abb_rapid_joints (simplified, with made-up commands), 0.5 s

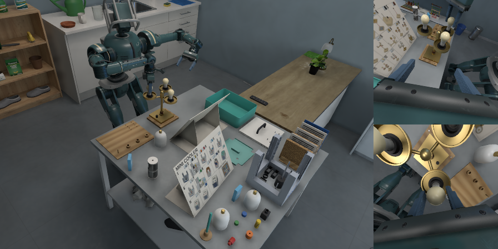R joints 105 29 -92 108 104 -92 -158, 398 -76 264, -1 -1 -100, 83 -55 -1, 49. L joints 67 87 -59 111 -41 68 -62, 394 263 309, 14 -81 -57, -99 -17 0, 99. Torso joints 367. Base. Camera 1527 -1063 1193, -48 61 -63, 74 67 8
T_ROB_R: MoveAbsJ [104.5,29.3,-91.9,107.8,104.3,-91.9,-157.9], v10, fine, tool0;
T_ROB_R: g_MoveTo 49.1;
T_ROB_L: MoveAbsJ [67.1,86.5,-59.4,111.4,-41.1,67.6,-62.1], v10, fine, tool0;
T_ROB_L: g_MoveTo 99.4;
Set_torso [366.8];
Set_base [0.0,0.0,0.0];

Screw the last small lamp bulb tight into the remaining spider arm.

T_ROB_R: MoveAbsJ [104.7,29.4,-92.1,107.8,104.5,-91.6,-151.5], v10, fine, tool0;
T_ROB_R: g_MoveTo 37.1;
Set_base [0.0,0.1,0.0];
